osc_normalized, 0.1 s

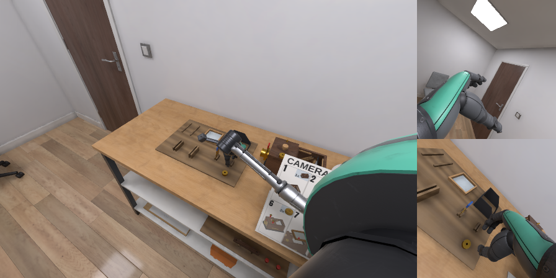R 472 -375 99, -2 -1 -100, 62 -78 0, 35, tips 14 22 124, 24 72 125, 6 72 125, -10 40 66, -21 39 59. L 381 459 682, 69 -71 -15, -69 -58 -44, 96, tips 15 12 123, 21 -106 124, 4 -106 125, -13 -107 122, -28 -104 102. Base. Head -30 41. Camera 75 -42 668, 65 -37 -66, -50 -87 0

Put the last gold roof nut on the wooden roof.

[0.004, 0.017, -0.041, 0.000, 0.000, 0.043, 0.27, 0.000, 0.000, 0.000, 0.000, 0.000, 0.000, 0.000, 0.000, 0.000, 0.000, 0.000, 0.000, 0.000, 0.000, 0.000, 0.000, 0.000, 0.000, 0.000, 0.000, 0.000, -1.00, 0.000, 0.000, 0.000, 0.000, 0.000, 0.000, 0.000, 0.000, 0.000, 0.000, 0.000, 0.000, 0.000, 0.000, 0.000, 0.000, 0.000, 0.000, 0.000, 0.000]
